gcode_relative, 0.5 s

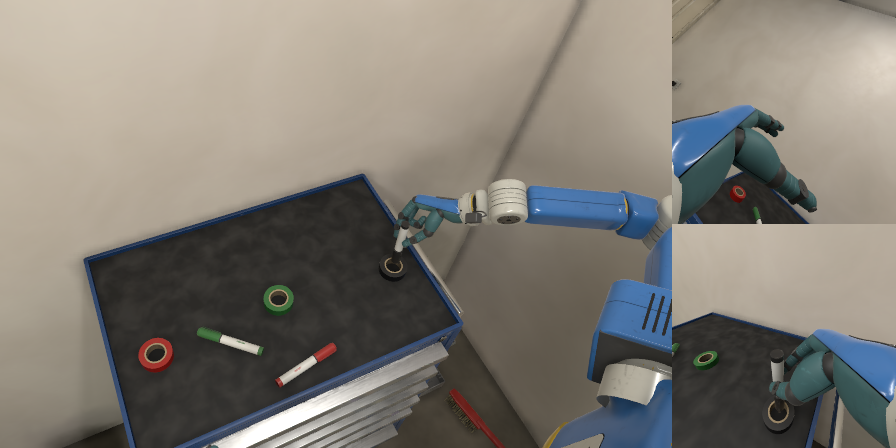R 503 -370 118, 32 57 -76, 87 -49 0, 3, tips 15 34 124, 16 60 125, 7 44 63. L 515 186 292, 25 -97 6, -90 -26 -35, 96, tips 15 12 123, 21 -106 124, 4 -106 125. Camera 417 310 1004, 20 -57 -79, -89 -44 9

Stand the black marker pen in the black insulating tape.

T1 G91 G1 X-1.4 Y5.5 Z-12.3 A0.0 B0.0 C0.0 S0.0
T2 G91 G1 X0.0 Y0.1 Z0.0
